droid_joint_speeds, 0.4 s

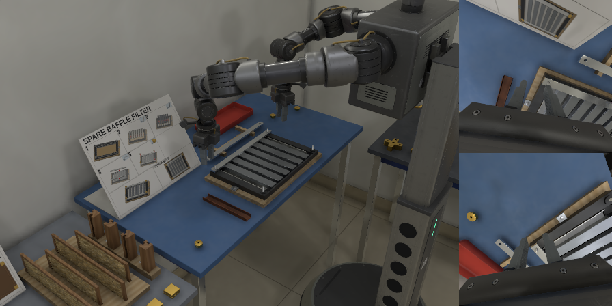R joints 77 4 -104 75 -72 -9 95, 518 -53 961, 0 0 -100, -92 40 0, 30. L joints 81 41 -111 78 -63 -1 -42, 547 377 961, 0 0 -100, 17 -99 0, 35. Torso joints 927. Base. Camera -466 1481 1949, 53 -65 -54, -78 -63 -1

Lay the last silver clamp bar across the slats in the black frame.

[0.00, 0.02, 0.01, 0.04, 0.00, -0.02, 0.02, 0.72, 0.01, 0.02, 0.00, 0.05, -0.01, -0.02, 0.03, 0.68, 0.000, 0.037, 0.004, 0.559]
